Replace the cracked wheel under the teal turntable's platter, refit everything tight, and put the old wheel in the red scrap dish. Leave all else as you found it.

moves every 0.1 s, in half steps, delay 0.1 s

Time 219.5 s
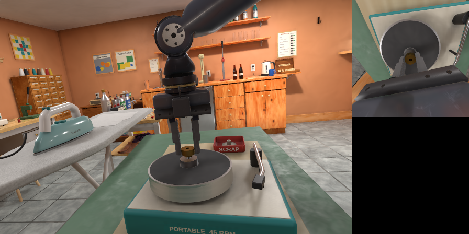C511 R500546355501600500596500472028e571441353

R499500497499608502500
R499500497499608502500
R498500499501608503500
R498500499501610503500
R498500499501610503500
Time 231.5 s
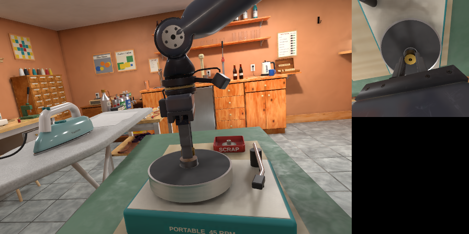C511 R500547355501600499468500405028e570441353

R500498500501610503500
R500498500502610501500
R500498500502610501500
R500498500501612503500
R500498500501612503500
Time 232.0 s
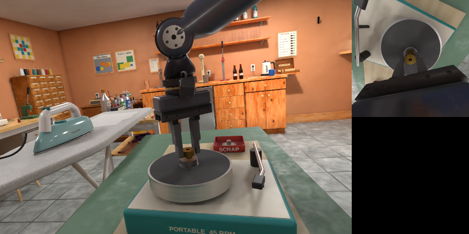C511 R500547355500600499402500481028e570441353

R500498500499610502500
R500498500499610502500
R500498500502610501500
R500498500501610503500
R500498500501610503500
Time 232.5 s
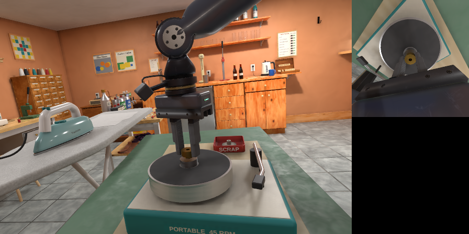C511 R500547355500600500434500575028e570441353

R500498500501602503500
R500498500501564503500
hold
hold
hold
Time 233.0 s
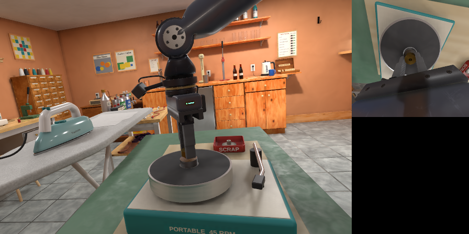C511 R500547355500600500478500597028e570441353

R502498501502498501510
R502498501502488501509
R502498501499450502500
R502498501499412502500
R504498502500394500500
R504498500501390498500
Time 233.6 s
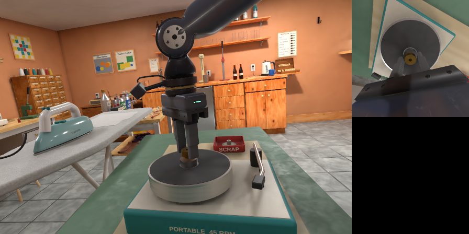C511 R500547355499600500437500578037e570441353

R504498502500390500500
R502500501500392500500
R502498501500390500500
R502498501500392500500
R504498502500392500500
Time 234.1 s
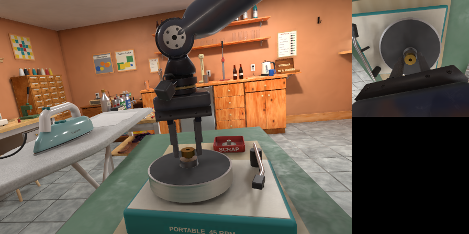C511 R500547355500600500401500484037e570441353

R504498502500390500500
R504498502498390499500
R502498501501392498500
R502498501500390500500
R502498501500390500500
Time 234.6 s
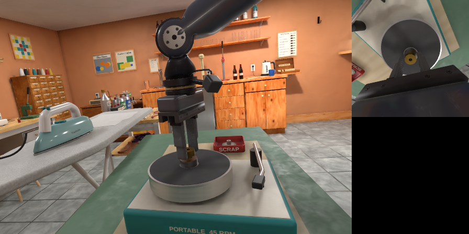C511 R500547355500600500464500407037e570441353

R504498502500392500500
R502498501500390500500
R502498501500392500500
R504498502501392498500
R504498502501392498500
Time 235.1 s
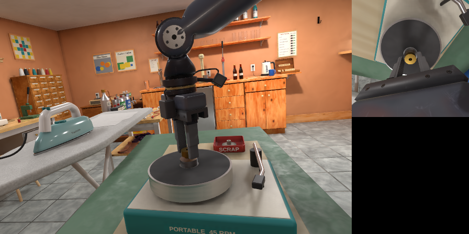C511 R500547355500600500562500421037e570441353

R502498501500390500500
R502498501500392500500
R502498501500390500500
R502498501500390500500
R504498502500398500481
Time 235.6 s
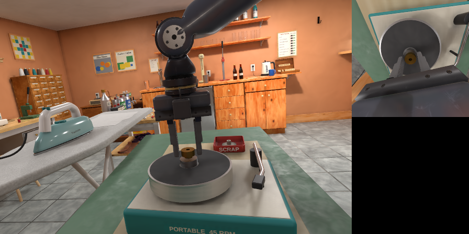C511 R500547355500600501599500515037e570441353

R504498502500438500500
R502498501500482500500
R502498501500540500500
R502498501500588500500
R502500501499606502500
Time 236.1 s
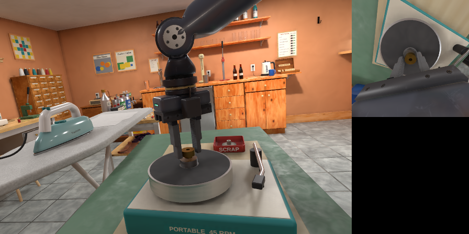C511 R500547355500600501596499529030e570441353

R502500501499610502500
R502498501500610500500
R502498501500612500500
R502498501499608502500
R502498501499608502500
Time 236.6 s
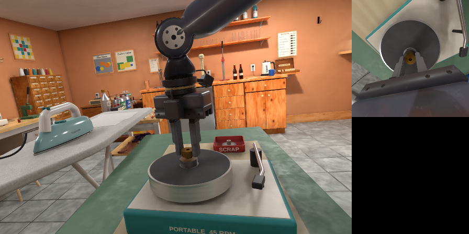C511 R500547355501600500573499432029e570441353

R502498501502610501500
R502498501502612501500
R502498501501612503500
R502498501501612503500
R502498501499608502500
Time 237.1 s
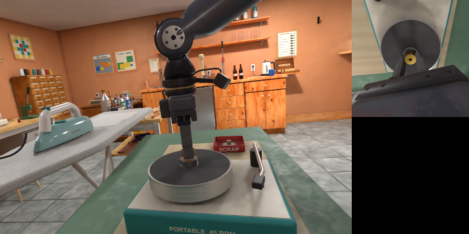C511 R500547355501600500478500402029e570441353

R502498501500610500500
R502498501500610500500
R502498501501610503500
R502498501502608501500
R502498501500610500500
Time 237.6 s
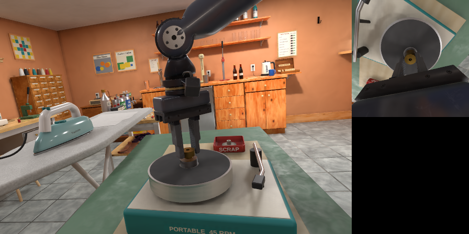C511 R500547355500600500405500470029e570441353

R502498501499612502500
R502498501499612502500
R502498501499610502500
R502498501500608500500
R502498501502610501500
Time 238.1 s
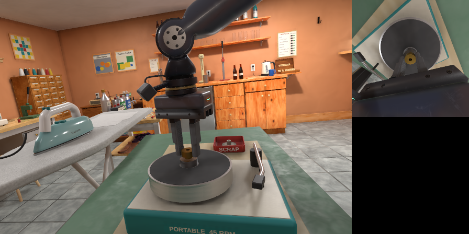C511 R500547355500600499426500567029e570441353

R502498501502604501500
R502498501499564502500
hold
R502498501502504501500
hold
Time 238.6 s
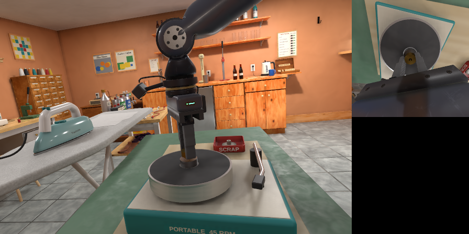C511 R500547355500600500477500597028e570441353

hold
R502498501500498500510
R502498501500488500509
R504500502500450500500
R504500502500412500500
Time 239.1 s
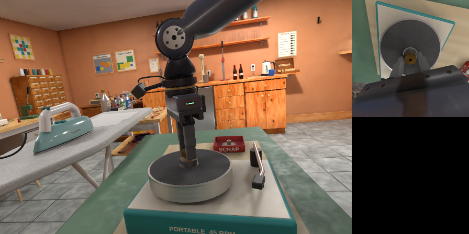C511 R500547355500600500469500595037e570441353

R502498501500394500500
R502498501500390500500
R504498502500388500500
R504498502500390500500
R502498501500392500500
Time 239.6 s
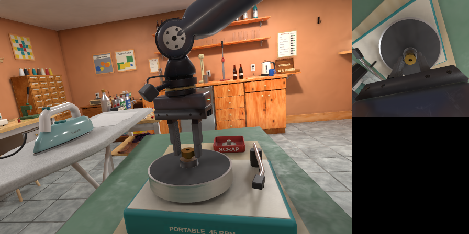C511 R500547355500600500403500525037e570441353

R502498501498390499500
R502498501498392499500
R504498502500390500500
R504498500500390500500
R503498499500390500500
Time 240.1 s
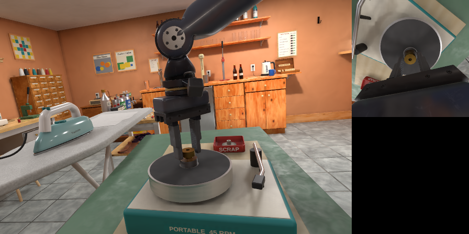C511 R500547355500600500429500429037e570441353

R502498501500390500500
R502498501500390500500
R504498502500392500500
R502498501500390500500
R502498501501392498500
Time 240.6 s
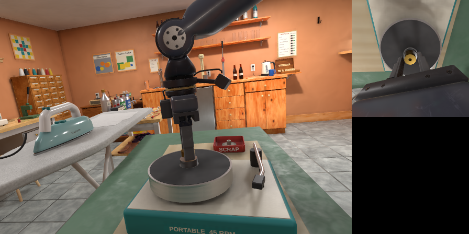C511 R500547355500600500526500403037e570441353

R502498501501390498500
R504498502500390500500
R504498502500390500500
R502498501500390500500
R502498501500390500500
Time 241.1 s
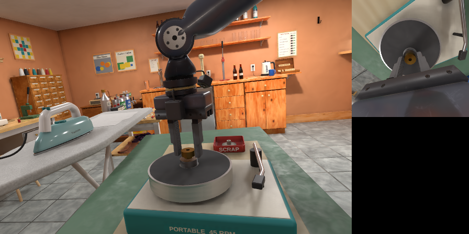C511 R500547355500600501597500474037e570441353

R502498501500392500500
R504498502500396500500
R502498501500436500500
R502498501500480500500
hold
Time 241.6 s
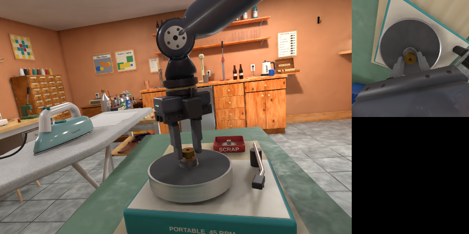C511 R500547355500600501586500551037e570441353

R504498502500500500481
hold
hold
hold
R502498501500508500500
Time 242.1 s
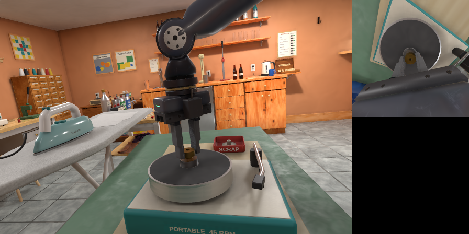C511 R500547355500600501585500552029e570441353

R502498501500544500500
R502498501500580500500
R502498501500596500500
R502498501499600502500
R502498501499602502500
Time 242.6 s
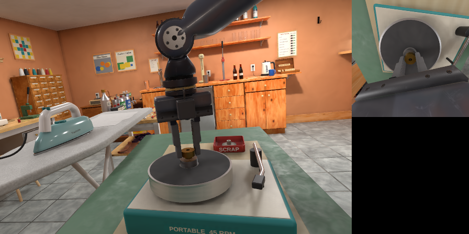C511 R500547355501600500600500495029e570441353

R502498501500602500500
R502498501500598500500
R502498501501600503500
R504498502501600503500
R504498502500602500500
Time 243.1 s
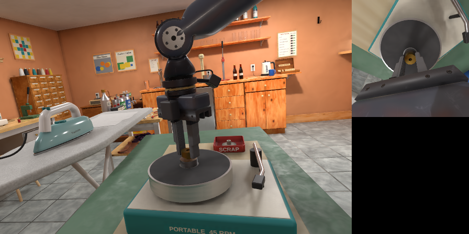C511 R500547355500600500554500416029e570441353

R504498502500600500500
R502498501500600500500
R502498501500600500500
R502498501502600501500
R502498501502600501500
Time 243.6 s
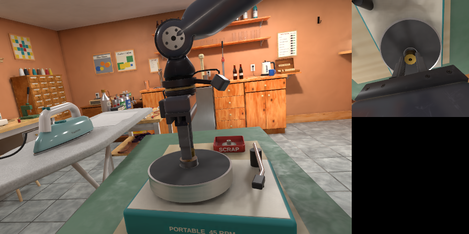C511 R500547355501600499462500407029e570442353

R502498501502600501500
R502498501500600500500
R503498499500598500500
R503498499502600501500
R502498501502598501500
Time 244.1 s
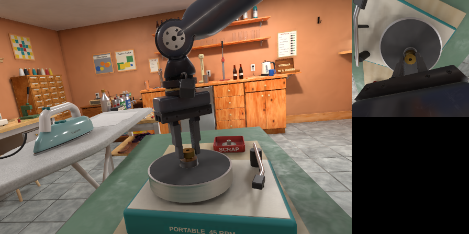C511 R500547355500600500402500478029e570441353

R502498501499590502500
R502498501499584502500
R502498501499572502500
R502498501499560502500
R502498501500548500500
